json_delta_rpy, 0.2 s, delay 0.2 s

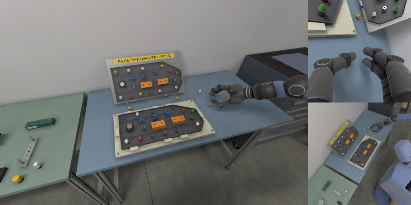R 740 -385 68, 58 52 -63, 78 -16 60, 14, tips 0 -19 177, 15 17 178, -15 18 178. Head -2 43. Camera 137 -11 597, 73 -2 -68, -3 -100 -1

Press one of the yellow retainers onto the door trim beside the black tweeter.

{"arm": {"position": {"x": 0.4, "y": 0.9, "z": -4.4}, "rotation": {"roll": -6.6, "pitch": 2.5, "yaw": 4.0}, "grip": 0.10}}
